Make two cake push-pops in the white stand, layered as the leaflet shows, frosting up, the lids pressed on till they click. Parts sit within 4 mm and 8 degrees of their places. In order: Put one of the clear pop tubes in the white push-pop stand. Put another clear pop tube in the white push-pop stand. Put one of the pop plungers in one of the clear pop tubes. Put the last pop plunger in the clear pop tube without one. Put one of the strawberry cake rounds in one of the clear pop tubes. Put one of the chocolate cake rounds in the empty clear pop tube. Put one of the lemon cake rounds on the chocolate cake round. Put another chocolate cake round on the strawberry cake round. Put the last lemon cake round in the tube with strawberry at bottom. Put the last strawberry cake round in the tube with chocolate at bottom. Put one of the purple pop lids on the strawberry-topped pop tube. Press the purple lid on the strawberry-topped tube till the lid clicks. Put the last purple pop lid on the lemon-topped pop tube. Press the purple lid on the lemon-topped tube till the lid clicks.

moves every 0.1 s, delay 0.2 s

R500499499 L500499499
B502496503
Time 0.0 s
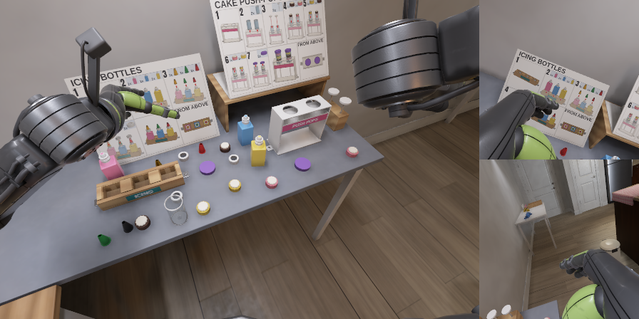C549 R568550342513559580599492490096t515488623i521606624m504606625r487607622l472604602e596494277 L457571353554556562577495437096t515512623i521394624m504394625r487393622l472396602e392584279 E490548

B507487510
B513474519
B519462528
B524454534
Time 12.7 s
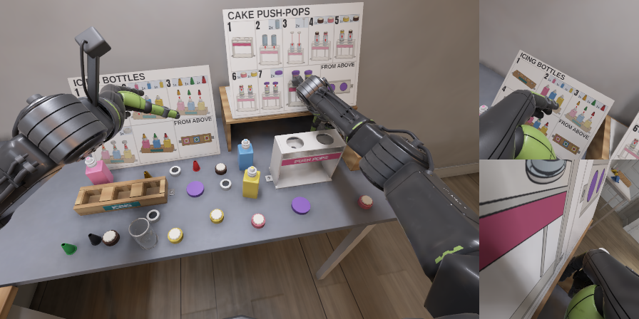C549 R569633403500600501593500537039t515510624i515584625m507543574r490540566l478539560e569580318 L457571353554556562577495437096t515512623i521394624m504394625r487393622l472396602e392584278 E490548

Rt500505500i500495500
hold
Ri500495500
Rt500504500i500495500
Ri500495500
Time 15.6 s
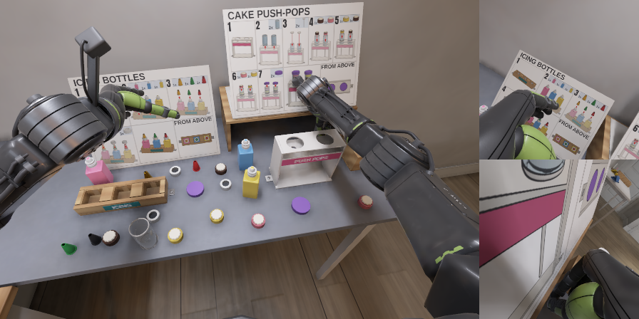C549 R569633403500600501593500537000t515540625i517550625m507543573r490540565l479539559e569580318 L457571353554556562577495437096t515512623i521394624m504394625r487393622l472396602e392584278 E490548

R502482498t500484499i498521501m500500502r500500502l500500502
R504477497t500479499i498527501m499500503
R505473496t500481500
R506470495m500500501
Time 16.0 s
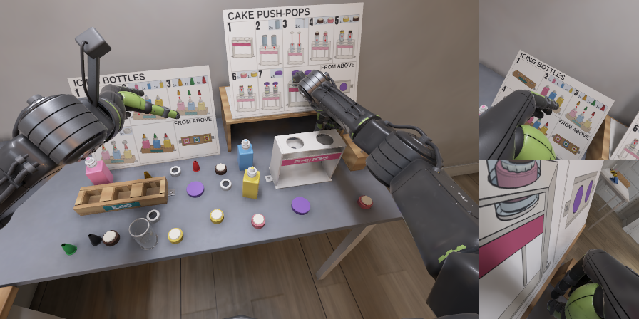C549 R570627402500600501593499537010t515528624i516564626m506543573r490540565l479539559e573577318 L457571353554556562577495437096t515512623i521394624m504394625r487393622l472396602e392584278 E490548

R507468494t500497500
R506467494
R505468493
R503468491
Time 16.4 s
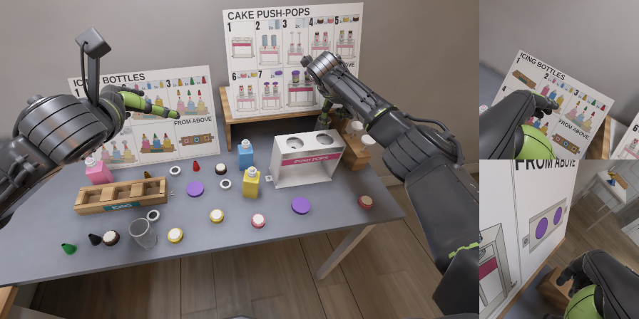C549 R573613400500600501593499537026t515518624i515576626m506543574r490540566l479539559e578573318 L457571353554556562577495437096t515512623i521394624m504394625r487393622l472396602e392584278 E490548

R501475492i500499500
R500488495
L500499499
hold
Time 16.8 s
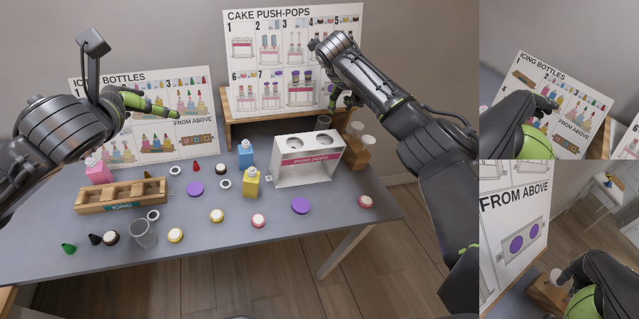C549 R574604398501600501593499537026t515518624i515575626m506543574r490540566l479539559e582570318 L457571353554556562577495437096t515512623i521394624m504394625r487393622l472396602e392584278 E490548

hold
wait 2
Li499500500m500507500r500502500
Li497500500m500533494r500520501l501508504
Li495500500m501556473r501552487l503537506
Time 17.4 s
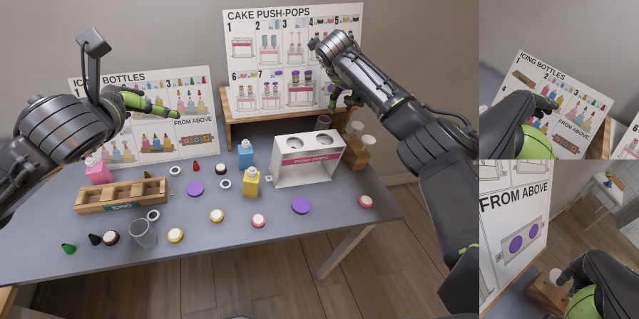C549 R574604398501600501593499537026t515518624i515575626m506543574r490540566l479539559e581570318 L457571353554556562577495437096t515512623i521394624m504394625r487393622l472396602e392584278 E490548

Li495500500m502552456r502563458l507561486
Lm502529460r502544447l507556457
Lm501509477r502516459l505528452
Lm501503492r501502485l501504471
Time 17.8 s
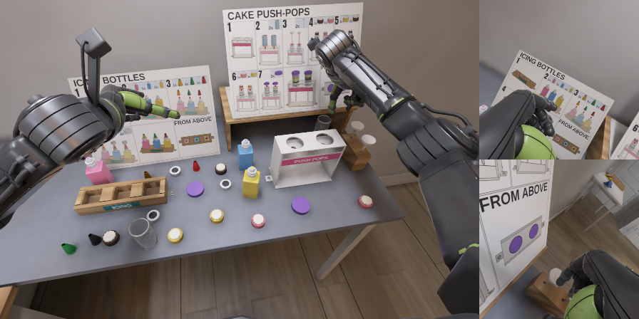C549 R574604398501600501593499537026t515518624i515575626m506543574r490540566l479539559e581570317 L457571353554556562577495437073t515512623i516395624m505453592r489454596l475447601e392584278 E490548

Lm500501494l500499493
Lm500500496r500500498l500500498
Lr500500498l500500498
Lr500500498l500500498
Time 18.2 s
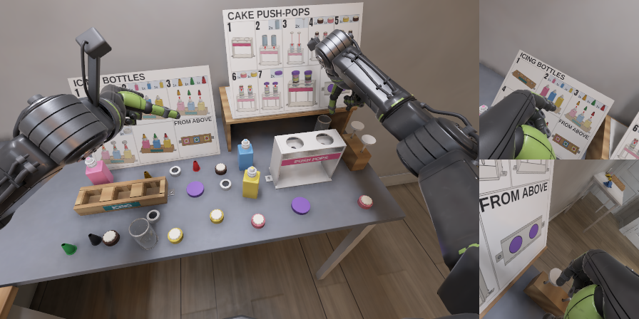C549 R574604398501600501593499537026t515518624i515575626m506543574r490540566l479539559e581570318 L457571353554556562577495437071t515512623i515395624m506457576r490461570l479461562e392584278 E490548

Lr500500498
hold
Lr500499499
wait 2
R501486496 L493509490499505502500t500490502i500516502
R503475493502499502500 L486520481498511504500t500488502i500517502
R505475488508498504500 L481527474498515506500t500488501
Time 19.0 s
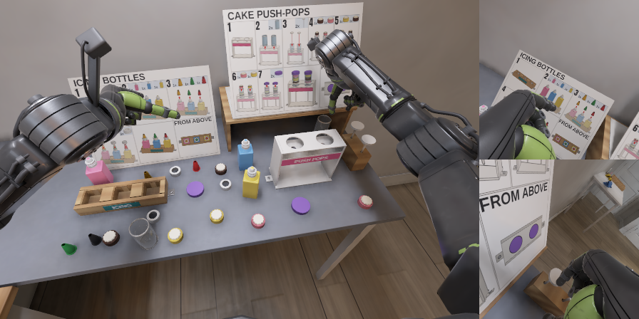C549 R574604397501600501593499537026t515518624i515575626m506543574r490540566l479539559e582569317 L457571352555557561577495436071t515512623i515395624m506457575r490460566l479461560e390584276 E490548

R508483484513497506500e536506480 L479531471498516507500t500490500i500504500
R511487480515497507500e541507474 L479532470498517507500t500497500i500504500m500500499r500500499l500500499
R513488478515496508500 L479533471497517506500t500482500i501520499m500500497r500500497l500499498
R514489475515496508500 L479533472497517506500t500495500i500505500m500500499r500500499l500499500
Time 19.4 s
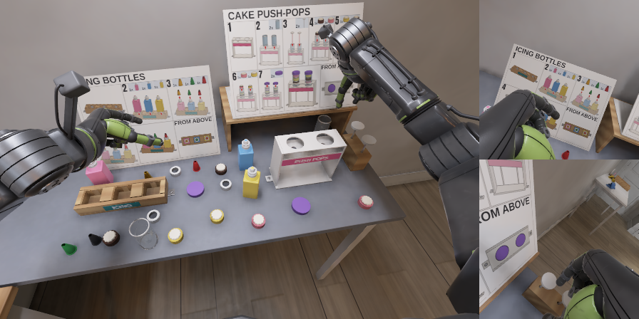C549 R577595393494599514592500540026t515518624i515575626m506543574r490540566l479539559e597570309 L449585341561564547561500421048t515497625i515411626m506457575r490460566l479461560e376583253 E490548

R515490474515497507500 L479533472498517507500t501479498i501516498m500500498r500500498l500499498
R515492475515497507500 L478533472498517507500t500507499i499487500m500500502r500500502l500500501
R514492477515496508500 L479532472497518507500
R513492477515496507500 L480531472497517506500i499486500
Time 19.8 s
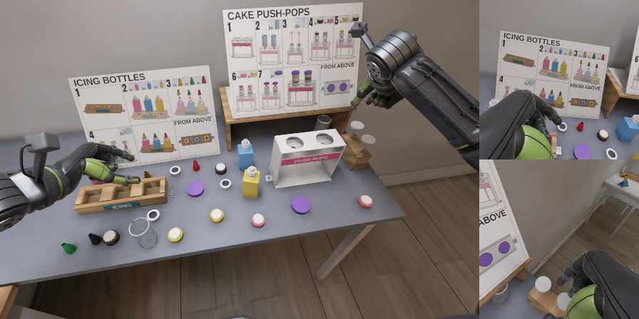C549 R582590383481591536589501545026t515518624i515575626m506543574r490540566l479539559e614572293 L439600329564572528539502408027t516483625i516426625m506457572r490460564l479460558e367571232 E490548

R512493479514496506500 L481530473498516506500
R506495487509497504500 L483527477498514506500
R501497495503499502500 L486521482498511505500
L492512490499507503500
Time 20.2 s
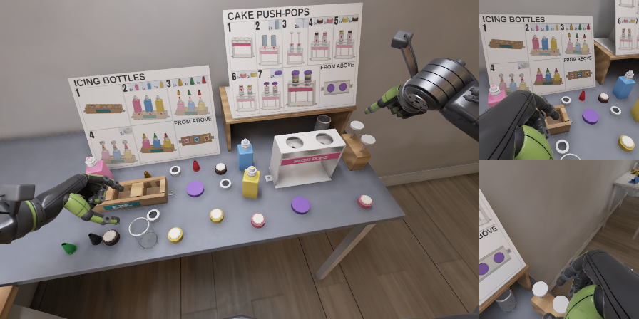C549 R587588375470580553587500550026t515518624i515575626m506543574r490540566l479539559e625564276 L430614317561578510515501401045t515494624i515412625m506457574r490460566l478461559e365560223 E490548

hold
hold
hold
hold
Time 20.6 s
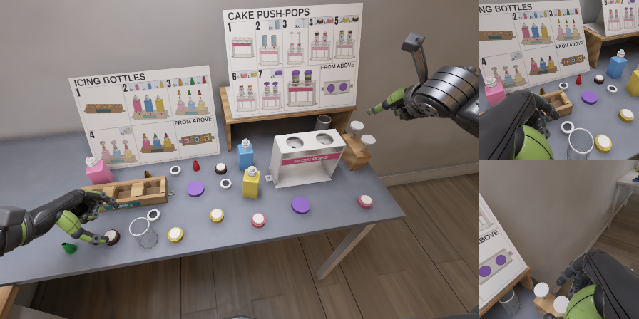C549 R587587374469579553587500550026t515518624i515575626m506543574r490540566l479539559e625564275 L427619313559581504507500400046t515495624i515412625m506457574r490460566l478461559e365559222 E490548

hold
L500499498
hold
hold
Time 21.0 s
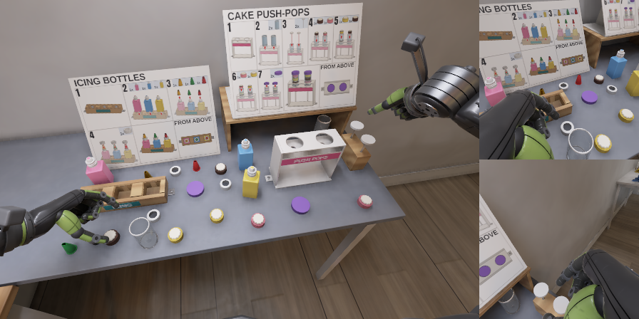C549 R587587374469579553587500550026t515518624i515575626m506543574r490540566l479539559e625564275 L428618313559581504507500400046t515495624i515412625m506457574r490460566l478461559e365559222 E490548

hold
L508506502t500494500i501506500
L517513506t501480499i502519499m500500498r500500498l500500498
L520519508t500490500i500509500m500500499r500500499l501500500
L518521507t500502500i500498500m500500501r499500500
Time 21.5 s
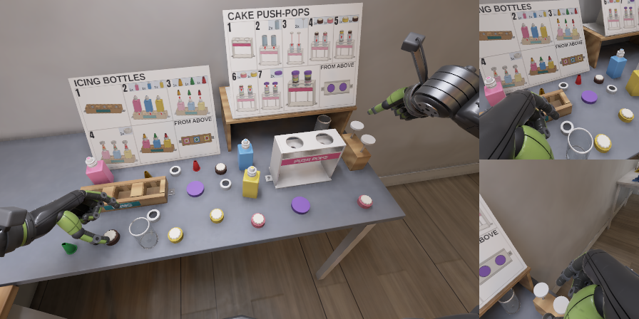C549 R587587374469579553587500550026t515518624i515575626m506543574r490540566l479539559e625564275 L430620314559581504507500400041t515492624i515415625m506457574r490460566l478461559e366563225 E490548

L513521504i499491501m500500501r500500501l500500501
L508519502
L503516500e502508504
L500513499
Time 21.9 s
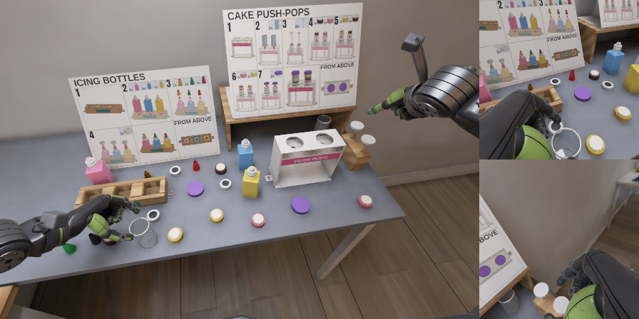C549 R587588374469579553587500550026t515518624i515575626m506543574r490540566l479539559e625564275 L437630316559581504507500400037t515489624i515417626m506457574r490460566l479461559e368574229 E490548

L500506499
L500502499
hold
hold
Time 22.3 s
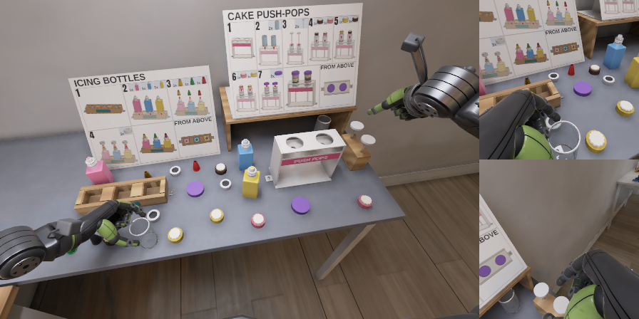C549 R587588374469579553587500550026t515518624i515575626m506543574r490540566l479539559e625564275 L438635316559581504507500400039t515490624i515416626m506457574r490460566l478461559e368575230 E490548

Lt500494500i500504499
hold
Li500504500
Lt500496500i500505500
Lt500497500
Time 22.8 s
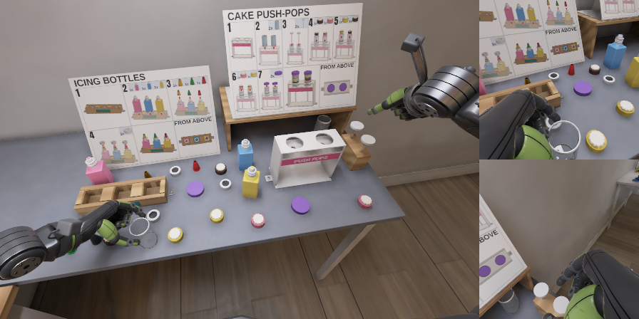C549 R587588374469579553587500550026t515518624i515575626m506543574r490540566l479539559e625564275 L437635316559581504507500400033t515486624i515420625m506457574r490460566l478461559e368575230 E490548

Lt500497500i500505500
Lt500501500i500501500
Lt501491499i501509499m500500499r500500499l501500499
Lt501481496i502518496m500500497r500500497l501500497
Lt502474494i503525494
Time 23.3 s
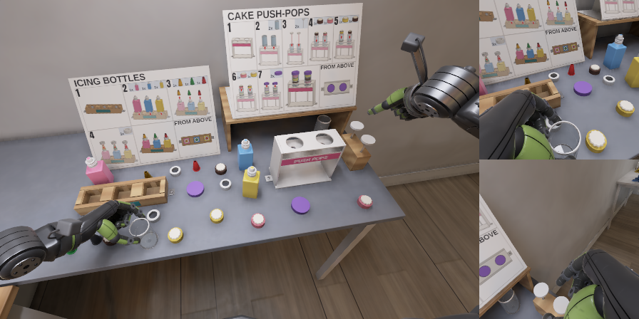C549 R587588374469579553587500550026t515518624i515575626m506543574r490540566l479539559e625564275 L437635316559581504507500400029t515484624i515424625m506457574r490460566l479461559e368575230 E490548

Lm500500497r500500497
Lt502474494i503525494m500500497r500500497l500500498
Lm500500497l500500498
Lm500500497r500500497l501499498
Lm500500497r500500497l501499498
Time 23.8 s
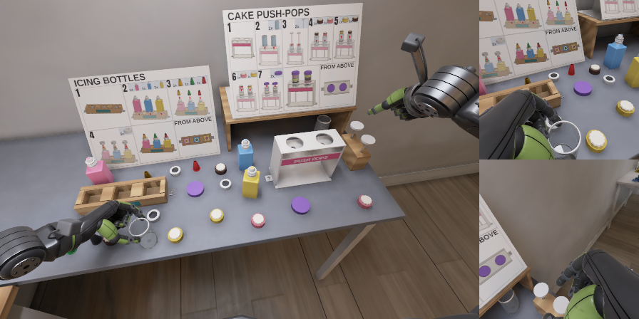C549 R587588374469579553587500550026t515518624i515575626m506543574r490540566l479539559e625564275 L437635316559581504507500400026t515482624i516425625m506456569r491460561l479461555e368575230 E490548

L500497499
L500489499m500500497r500499497l500500498
L500481500
L505474503
L511470507m500499498r499499499l500499499
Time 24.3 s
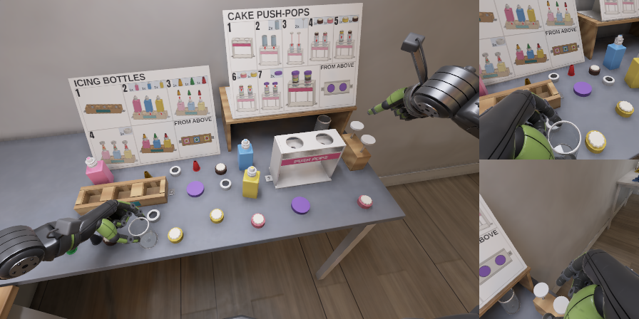C549 R587588374469579553587500550026t515518624i515575626m506543574r490540566l479539559e625564275 L437632316559581504507500400026t515482624i516425625m506456565r491460558l479460553e367573229 E490548

L520469514
L529470520500500499500
L535473524r500498499l500499499
L537476526
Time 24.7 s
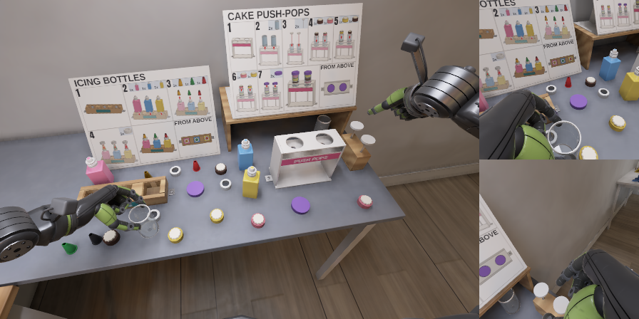C549 R587588374469579553587500550026t515518624i515575626m506543574r490540566l479539559e625564275 L444619321559581504507500400026t515482624i516425625m506455563r490459557l479459552e369577237 E490548

R500499499 L538478526e522520549
L538478526e525514550
L538477526e528510549
L538477525e531506547
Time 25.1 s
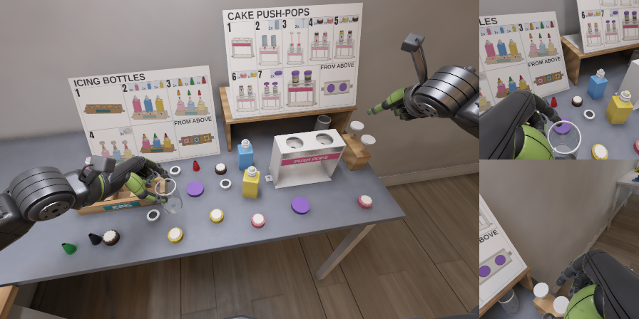C549 R587588374469579553587500550026t515518624i515575626m506543574r490540566l479539559e625564275 L461609332560580503507499400026t515482624i516425625m506455563r490457556l478458551e379586258 E490548

L538478525e532501545
L538478526501499500500
L537478526
L537477526
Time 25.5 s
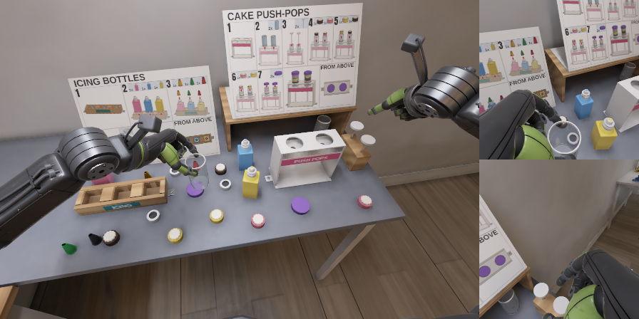C549 R587588374469579553587500550026t515518624i515575626m506543574r490540566l479539559e625564275 L478600344560580503507499400026t515482624i516425625m506455563r490457556l478458551e393587277 E490548

L537477525
L537478525
L537478526
L537477526e539479526
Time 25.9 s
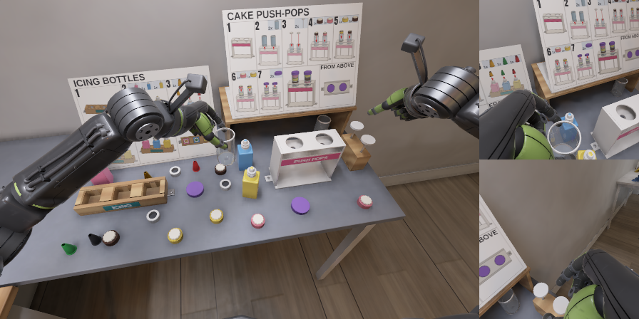C549 R587588374469579553587500550026t515518624i515575626m506543574r490540566l479539559e625564275 L494591356559580504507499400026t515482624i516425625m506455563r490457556l478458551e409582292 E490548

L537477525e540476523
L536479525
L535489524
L531502522
